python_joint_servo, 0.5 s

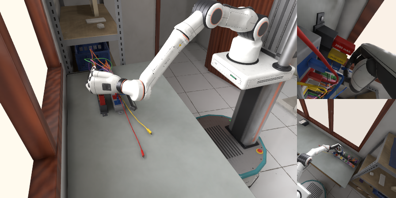R joints -14 67 67 96 -79 -103, 860 -78 127, 8 -99 -15, 100 8 6, 0, tips 25 55 154, 26 77 156, 9 64 89, -14 61 80, -31 59 72. Torso joints 566. Base. Camera 882 821 651, -25 -76 -61, -95 31 0
arm.servo_j([-0.245, 1.162, 1.176, 1.669, -1.379, -1.805])
arm.gripper.move(0.000)
arm.move_thumb(0.025, 0.055, 0.154)
arm.move_index(0.026, 0.077, 0.156)
arm.move_middle(0.009, 0.064, 0.089)
arm.move_ring(-0.014, 0.061, 0.080)
arm.move_little(-0.031, 0.059, 0.072)
torso.move(0.566)
base.move(0.000, 0.000, 0.000)

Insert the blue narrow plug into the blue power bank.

arm.servo_j([-0.244, 1.168, 1.164, 1.669, -1.375, -1.812])
arm.move_thumb(0.029, 0.077, 0.142)
arm.move_index(0.032, 0.054, 0.140)
arm.move_middle(0.009, 0.064, 0.090)
arm.move_ring(-0.014, 0.062, 0.080)
arm.move_little(-0.030, 0.059, 0.073)
